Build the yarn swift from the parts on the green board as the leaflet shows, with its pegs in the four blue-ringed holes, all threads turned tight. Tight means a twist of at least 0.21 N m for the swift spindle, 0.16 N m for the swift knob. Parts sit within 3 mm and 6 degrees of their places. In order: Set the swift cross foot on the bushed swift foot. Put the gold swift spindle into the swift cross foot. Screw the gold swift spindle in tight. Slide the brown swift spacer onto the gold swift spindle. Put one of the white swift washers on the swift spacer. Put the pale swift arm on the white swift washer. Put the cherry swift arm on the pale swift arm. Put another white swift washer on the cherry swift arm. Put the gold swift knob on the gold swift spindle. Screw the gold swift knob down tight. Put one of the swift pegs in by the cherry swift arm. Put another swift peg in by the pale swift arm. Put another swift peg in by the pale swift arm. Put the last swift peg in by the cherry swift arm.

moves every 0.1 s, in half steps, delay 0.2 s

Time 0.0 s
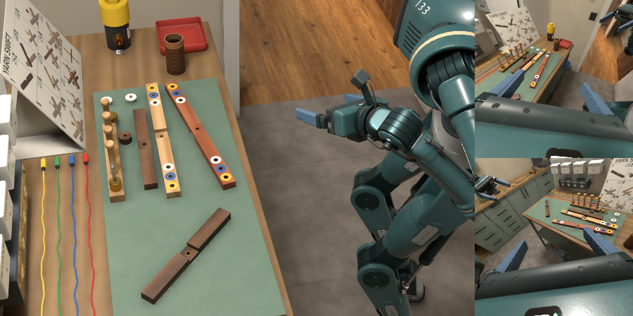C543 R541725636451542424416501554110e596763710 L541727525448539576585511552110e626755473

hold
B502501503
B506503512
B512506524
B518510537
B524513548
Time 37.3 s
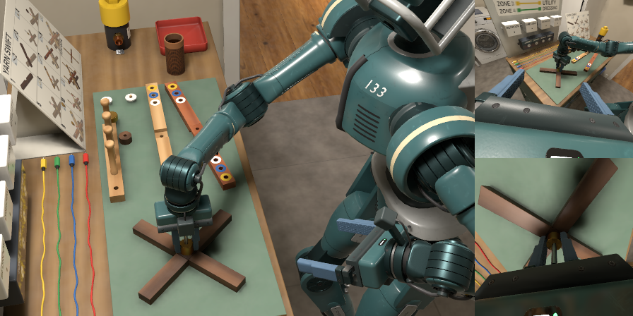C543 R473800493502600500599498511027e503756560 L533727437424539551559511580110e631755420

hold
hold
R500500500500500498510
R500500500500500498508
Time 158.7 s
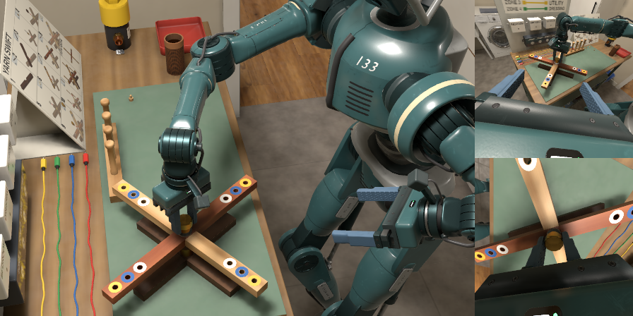C543 R472781492501600499423500436032e485730566 L546727453416539537545511589110e645755453

R500502500500608498500
R500502500500608496500e504514498
R500502500498608496500
R500502500498606496500
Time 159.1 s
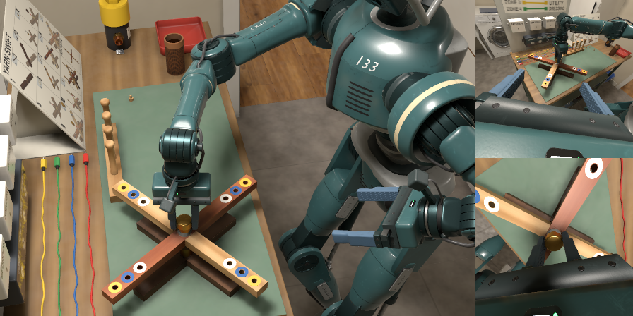C543 R472781492500600499400500508032e486731566 L546727453416539537545511589110e645755453

R500502500498608496500
R500502500497608494500
R500502500497608494500
R500500498496608496500
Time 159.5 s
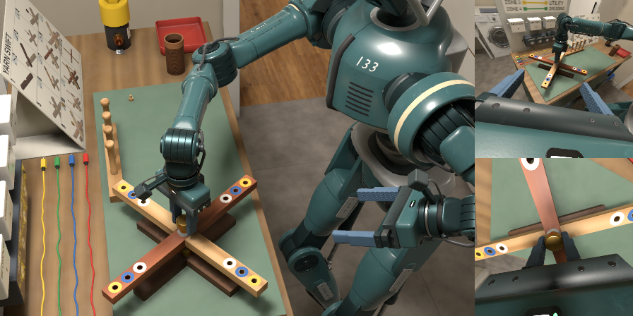C543 R472782492499600499435500576032e486733566 L546727453416539537545511589110e645755453

R500500498496606496500
R500500498496606496500e504518500
R500500498496606498500
R500500498498606498500
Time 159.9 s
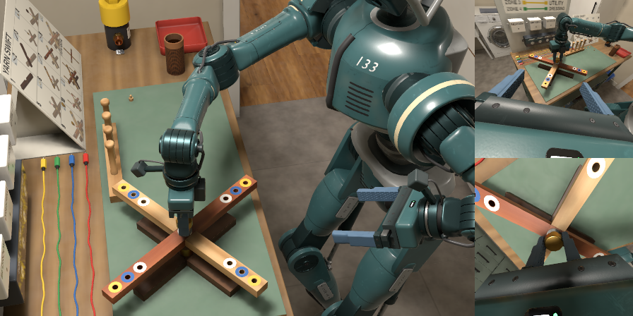C543 R472782492500600500507500600032e487735565 L546727453416539537545511589110e645755453

R500500498498606498500
R500500500498606498500
R500500500498606498500
R500500500498600498500
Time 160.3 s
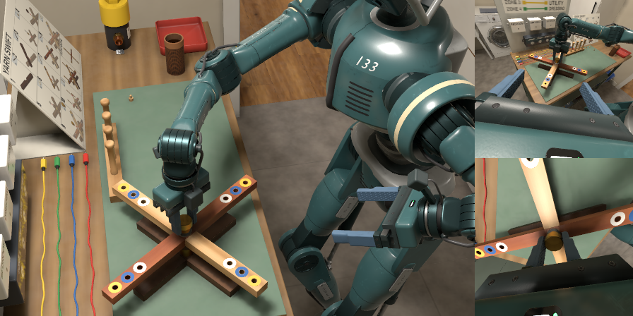C543 R472782492501600499575500566032e488738565 L545727453416539537545511589110e645755453

R500500500500564498500
hold
R500500500500504500500
hold
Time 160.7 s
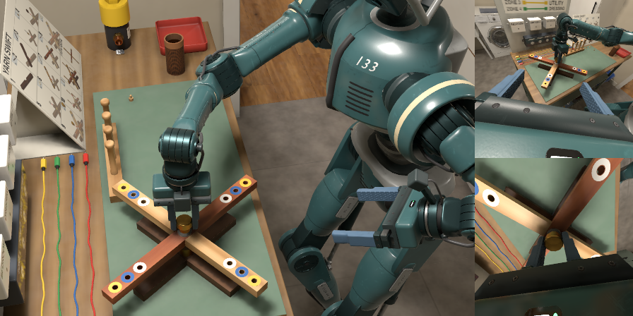C543 R472782492500600498600500507032e489740565 L546727453416539537545511589110e645755453

hold
R500500500500500500510
R500500500500500500508
hold
hold
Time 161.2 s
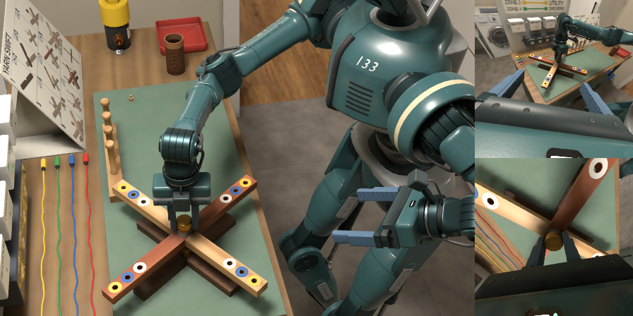C543 R472782492500600498600500505034e489740565 L546727453416539537545511589110e645755453

R500500500500492500500
R500500500500456500500
R500500500500418502500
R500500500500398502500e498496500
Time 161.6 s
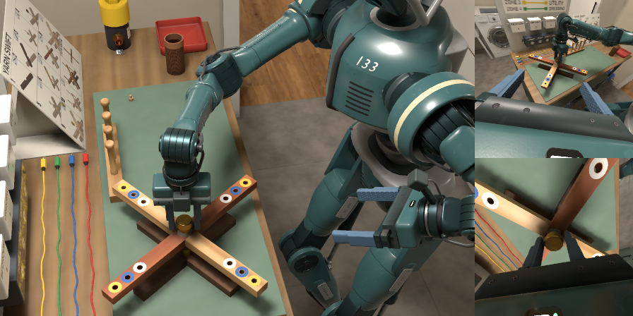C543 R472782492500600498600500507040e489740565 L546727453416539537545511589110e645755453

R500500500502394502500
R500500500502392502500
R500500500500392504500
R500500500500394502500
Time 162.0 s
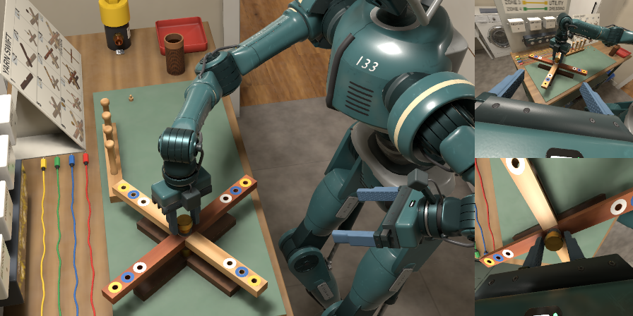C543 R472782492501600498574500567040e488738565 L545727453416539537545511589110e645755453

R500500500500394502500
R500500500500392502500
R500500500500394502500
R500500500500394502500
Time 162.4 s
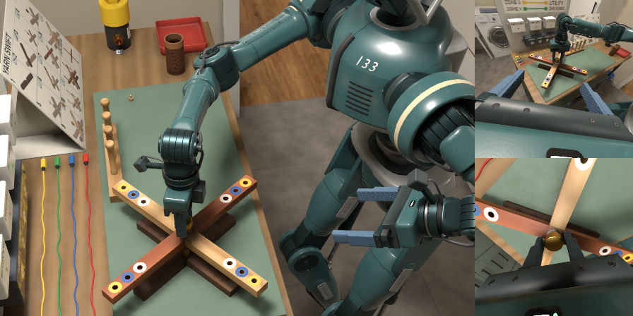C543 R472782492501600499505501600040e487736566 L545727453416539537545511589110e645755453

R500500500500394502500
R500500500500392502500
R500500500500392502500
R500500500500394502500
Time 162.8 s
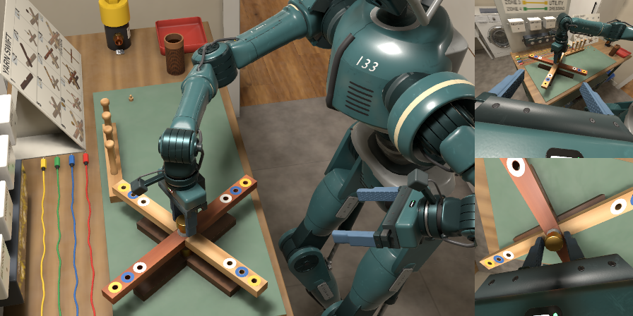C543 R472782492501600499434501575040e486733566 L546727453416539537545511589110e645755453

R500498500500394502500
R500500500500394504500
R500500500500392502500e500502502
R500500500500394502500
